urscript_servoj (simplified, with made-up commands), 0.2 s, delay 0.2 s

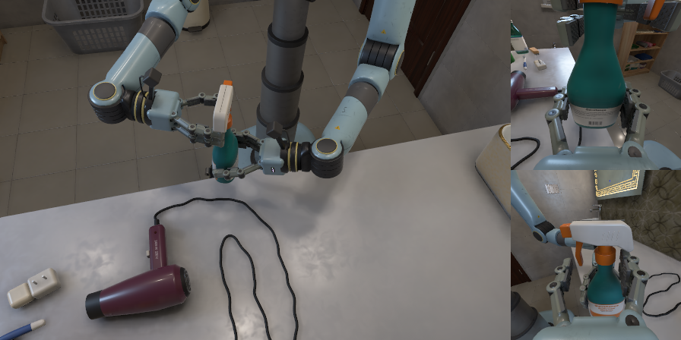R joints 44 -13 39 75 -104 84, 485 105 241, -42 91 -6, 91 41 -4, 76. L joints 8 9 82 -93 69 -86, 503 99 138, 38 -90 -19, -92 -39 1, 79. Torso joints 542. Camera 884 395 797, -49 -26 -83, -52 86 3
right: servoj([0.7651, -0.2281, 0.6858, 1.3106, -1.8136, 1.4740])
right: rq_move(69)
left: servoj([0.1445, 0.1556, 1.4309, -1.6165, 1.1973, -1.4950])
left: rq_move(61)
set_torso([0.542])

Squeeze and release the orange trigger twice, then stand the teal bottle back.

right: servoj([0.8400, -0.1468, 0.5823, 1.3570, -1.8620, 1.4305])
right: rq_move(0)
left: servoj([0.1347, 0.1737, 1.4371, -1.5991, 1.1639, -1.4911])
left: rq_move(68)
